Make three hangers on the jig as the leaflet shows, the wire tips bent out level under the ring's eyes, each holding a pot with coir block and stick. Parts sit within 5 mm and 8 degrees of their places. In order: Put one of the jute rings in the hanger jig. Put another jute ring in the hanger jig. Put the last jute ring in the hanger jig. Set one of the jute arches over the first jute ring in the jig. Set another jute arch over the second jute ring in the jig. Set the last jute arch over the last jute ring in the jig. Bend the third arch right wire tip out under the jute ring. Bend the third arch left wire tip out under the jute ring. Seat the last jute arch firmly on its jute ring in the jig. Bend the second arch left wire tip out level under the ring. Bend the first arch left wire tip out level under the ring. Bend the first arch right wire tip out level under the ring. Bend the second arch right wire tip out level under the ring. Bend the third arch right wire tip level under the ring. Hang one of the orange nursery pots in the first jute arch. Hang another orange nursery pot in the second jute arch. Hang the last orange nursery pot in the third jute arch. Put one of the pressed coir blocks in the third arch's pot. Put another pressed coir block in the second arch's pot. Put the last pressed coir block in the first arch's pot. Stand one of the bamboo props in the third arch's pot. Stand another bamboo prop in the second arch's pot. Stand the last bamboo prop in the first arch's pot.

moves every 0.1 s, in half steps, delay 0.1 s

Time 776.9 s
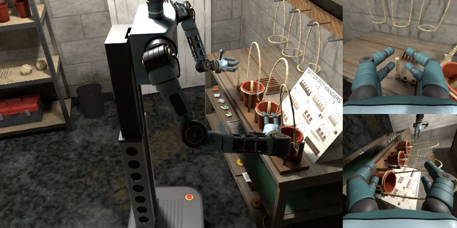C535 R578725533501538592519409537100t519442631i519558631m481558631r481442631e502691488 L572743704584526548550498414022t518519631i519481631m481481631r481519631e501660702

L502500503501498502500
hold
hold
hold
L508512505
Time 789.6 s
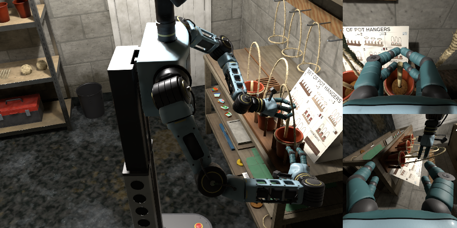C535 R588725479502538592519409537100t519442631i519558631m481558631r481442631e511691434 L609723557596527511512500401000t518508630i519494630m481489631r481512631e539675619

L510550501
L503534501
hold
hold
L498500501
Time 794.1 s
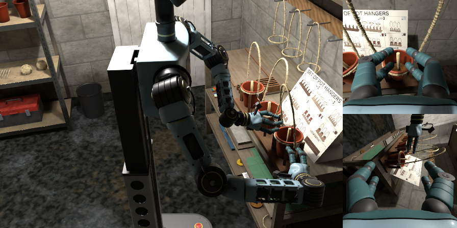C535 R588725479502538592519409537100t519442631i519558631m481558631r481442631e511691435 L594736554595528511511500401024t518520631i519480631m481480631r481520632e534684615

hold
hold
L491494501494496501500
L486490499488490503500
L480486498481486507500
L476482495476482507500e500504496
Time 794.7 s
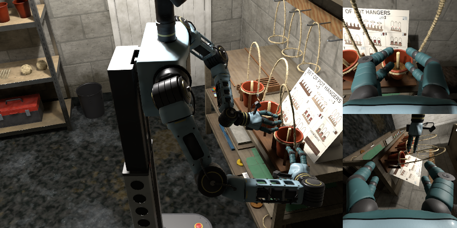C535 R588725479502538592519409537100t519442631i519558631m481558631r481442631e511691435 L592735554594530513516494401024t518520631i519480631m481480631r481520632e533684615

L471480494473478509500
L469478495471476510500
L468478493469476511500
L469478495469474511500
L469478495469474511500
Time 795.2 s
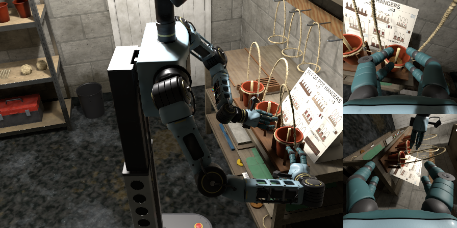C535 R588725479502538592519409537100t519442631i519558631m481558631r481442631e511691435 L586731553589540521532477408024t518520631i519480631m481480631r481520632e532686614

L467478496469474511500
L467478496469476511500
L469478495469476511500
L472478496471476510500
L475480496475478508500
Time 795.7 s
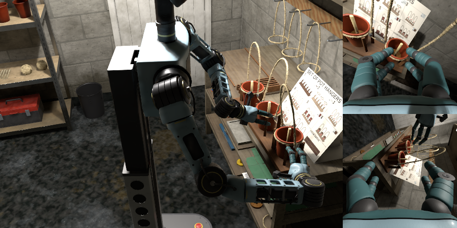C535 R588725479502538592519409537100t519442631i519558631m481558631r481442631e511691435 L580727552581553526550461422024t518520631i519480631m481480631r481520632e530688613

L477484497478482506500
L482488497484486505500
L487492498490492503500
hold
hold
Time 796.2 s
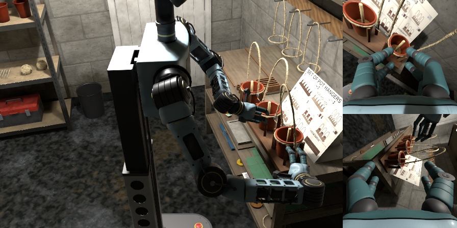C535 R588725479502538592519409537100t519442631i519558631m481558631r481442631e511691435 L577725551577558527558456432024t518520631i519480631m481480631r481520632e529690612

hold
hold
R498488501e503488501 L498490501e500488500
R498472501e503472501 L498474501e500472500
R497452502e503456501 L498454501e500456500
R497440502e502446499 L497440502e501446502
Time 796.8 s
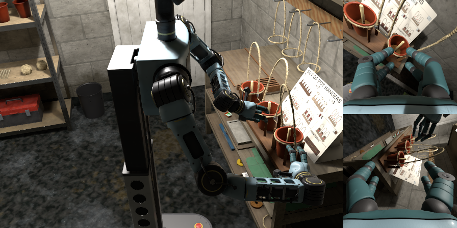C535 R588723479502538592519409537100t519442631i519558631m481558631r481442631e511689434 L577722551576559527558455432024t518520631i519480631m481480631r481520632e529688612

R497432502e501444497 L497432502e503442501
R498438501e502444499 L498438504e503444501
R498446501e504446502 L499446503e500446500
R498462501e506452506 L498462501e497452499
hold
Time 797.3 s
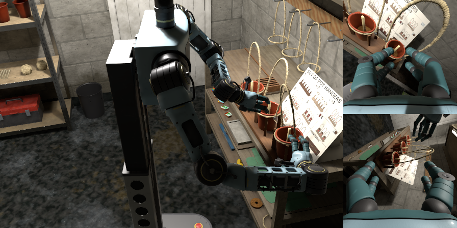C535 R588710479502538592519409537100t519442631i519558631m481558631r481442631e511676434 L577710551576559527558455432024t518520631i519480631m481480631r481520632e529675612

hold
hold
hold
L502490503492496498500
L506478506485492497500
L510468508477486497500
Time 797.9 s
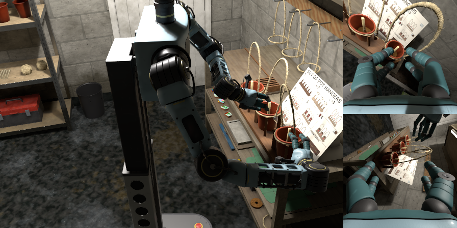C535 R588709479502538592519409537100t519442631i519558631m481558631r481442631e511675435 L577708551576559527558455433024t518520631i519480631m481480631r481520632e528673612

L512458509471482498500
L515454510467480496500
L515450510465480495500
L517448509465478495500
L517448509463478496500
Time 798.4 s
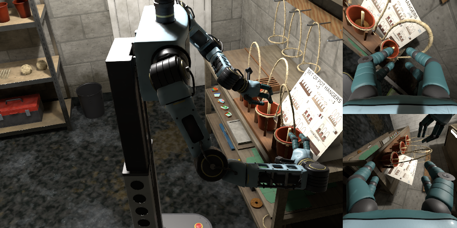C535 R588709479502538592519409537100t519442631i519558631m481558631r481442631e511675435 L580701552575562523564442450024t518520631i519480631m481480631r481520632e528673615

L518448510463478496500
L516448511463478496500
L516448511465478495500
L516448511465478495500
L518456510468480498500
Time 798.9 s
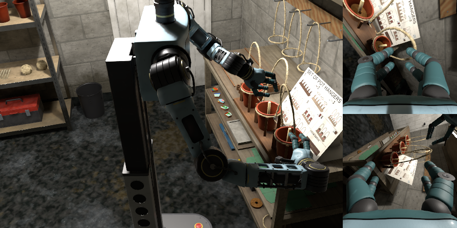C535 R588709479502538592519409537100t519442631i519558631m481558631r481442631e511675435 L584690554573566518569431478024t518520631i519480631m481480631r481520632e527672616

L519466509470482501500
L523480507475484505500
L526490508479486508500
L527500507481488511500
L529504506483490515500
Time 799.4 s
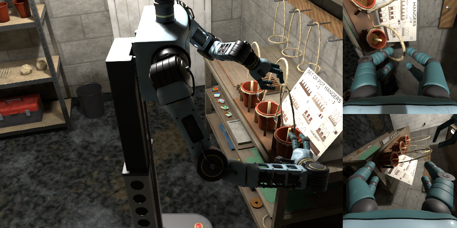C535 R588709479502538592519409537100t519442631i519558631m481558631r481442631e511675435 L589684555568572513572431502024t518520631i519480631m481480631r481520632e528672616

L527506507485492514500
L525506506487494513500
L515504505491496508500
hold
hold
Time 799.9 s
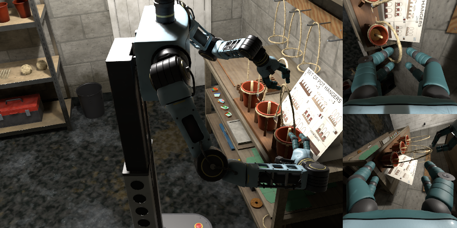C535 R588709479502538592519409537100t519442631i519558631m481558631r481442631e511675435 L594685556562578510577438512024t518520631i519480631m481480631r481520632e529672614

hold
L505510501
L512520500501500502500
L517528502
L517526502
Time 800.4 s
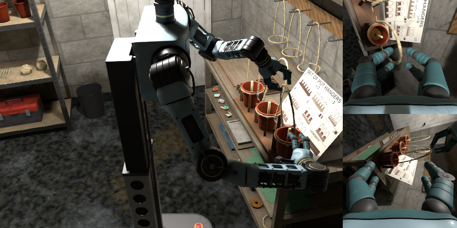C535 R588709479502538592519409537100t519442631i519558631m481558631r481442631e511675435 L596688556561579509578439513024t518520631i519480631m481480631r481520632e529672614

L514522501
L510516501
L505510501
hold
hold
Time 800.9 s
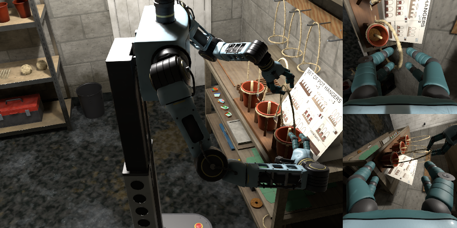C535 R588709479502538592519409537100t519442631i519558631m481558631r481442631e511675435 L599692556560579509578439513024t518520631i519480631m481480631r481520632e529673614

Lt500495500i500505500m500505500r500495500
hold
Lt500498499i500502499m500502499r500497499
Lt500495498i500507498m500507498r500492497
Lt500499500i500502500m500502500r500499500
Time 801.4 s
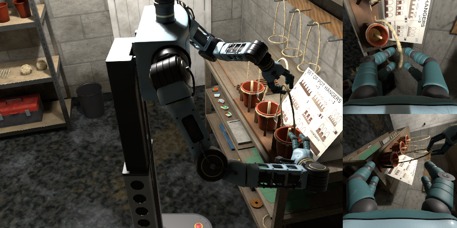C535 R588709479502538592519409537100t519442631i519558631m481558631r481442631e511675435 L599692556560579509578439513016t518516631i519484631m481484631r481516631e529673614

hold
L499500503r500502501
L506498503
L515496505
L522496506
L524496505
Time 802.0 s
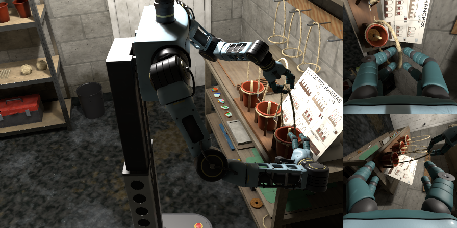C535 R588709479502538592519409537100t519442631i519558631m481558631r481442631e511675435 L600692557560579510578439513013t518515631i519485631m481485631r481515631e529672614

L522496506501498497500
L522496506
L520496507500496500500
L520496507
L516496504500498500500
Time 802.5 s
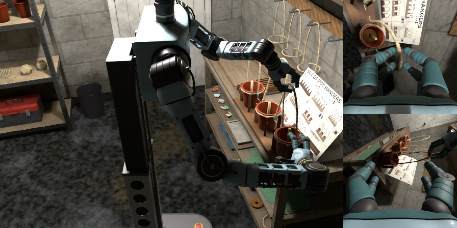C535 R588709479502538592519409537100t519442631i519558631m481558631r481442631e511675435 L605691558560579511578439514013t518515631i519485631m481485631r481515631e531671613

L514496504
L511498503
L509498504
L509498504
L509498504
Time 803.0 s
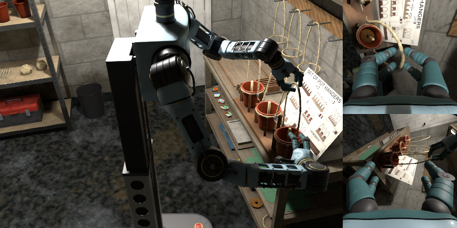C535 R588709479502538592519409537100t519442631i519558631m481558631r481442631e511675435 L609691558560579511578439514013t518515631i519485631m481485631r481515631e533670612

L509498504
L508498505
hold
L501500502
hold
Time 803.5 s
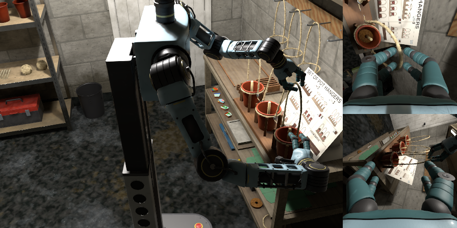C535 R588709479502538592519409537100t519442631i519558631m481558631r481442631e511675435 L611691559560579511578439514013t518515631i519485631m481485631r481515631e534670611

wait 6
Lt500506500i500493500m500493500r500506500
hold
Lm500495500
Li500498500
hold
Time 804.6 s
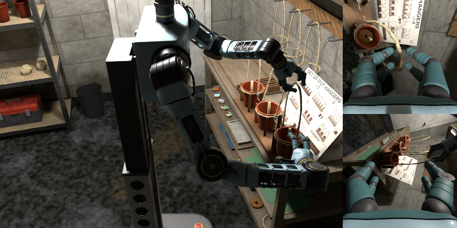C535 R588709479502538592519409537100t519442631i519558631m481558631r481442631e511675435 L611691559560579511578439514025t518521631i519479631m481479631r481521631e534670611

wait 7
L491490501
L483480498e500504496
L473468497
L468460500
L467456519
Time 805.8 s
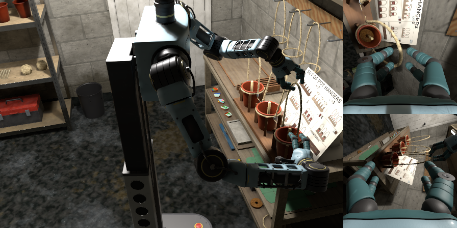C535 R588709479502538592519409537100t519442631i519558631m481558631r481442631e511675434 L608688558560579511578439514025t518521631i519479631m481479631r481521631e533670611

L473458544
L483470577499498503500
L495484605
L503494624
L507496630499500503500e447474580
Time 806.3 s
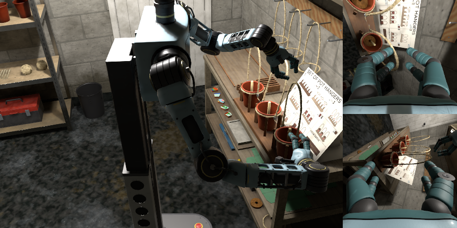C535 R588709479502538592519409537100t519442631i519558631m481558631r481442631e511675434 L605681573560580511578440515025t518521631i519479631m481479631r481521631e528667623

L507498630
L505498627499498503500
L505500615501498502500
L505502604
L505510588
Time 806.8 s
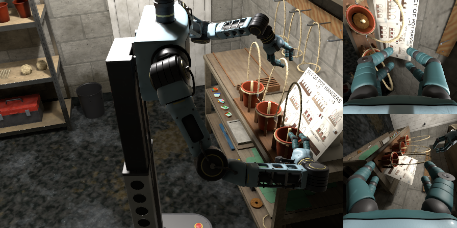C535 R588709479502538592519409537100t519442631i519558631m481558631r481442631e511675435 L607682598558581511579441515025t518521631i519479631m481479631r481521631e517660638

L505516576e468482528
L504518565
L505518555
L502512538
hold
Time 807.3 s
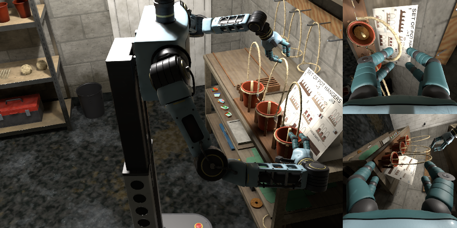C535 R588709480502538592519409537100t519442631i519558631m481558631r481442631e511675435 L608685611558581511579441515025t518521631i519479631m481479631r481521631e512657642

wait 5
L496500498
hold
hold
hold
L504510500
